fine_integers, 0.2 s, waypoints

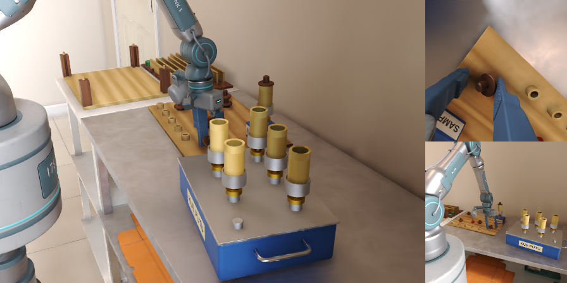R 551 118 24, 5 -5 -100, -64 76 -7, 52. Base. Camera 456 -1042 572, 9 90 -43, 99 -10 -1
55087,11845,2410,-10629,29227,-953,5195,0,0,0

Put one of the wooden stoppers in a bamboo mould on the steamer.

55082,11852,2413,-10629,29227,-955,5195,7,11,0
